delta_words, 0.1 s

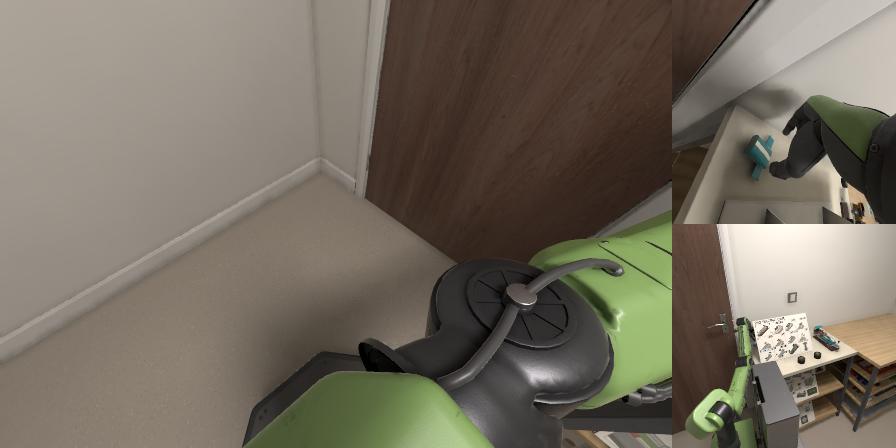R 740 131 240, 17 92 -35, 89 0 45, 32, tips 15 14 124, 15 79 126, 6 43 74, -10 40 66. Base. Head -38 52. Camera 201, 0 79 61, 100 0 0

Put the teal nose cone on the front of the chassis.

R right 1 down 26 tipaway 0 open 1t500500500i499500500m500500500r500500500 B500500500
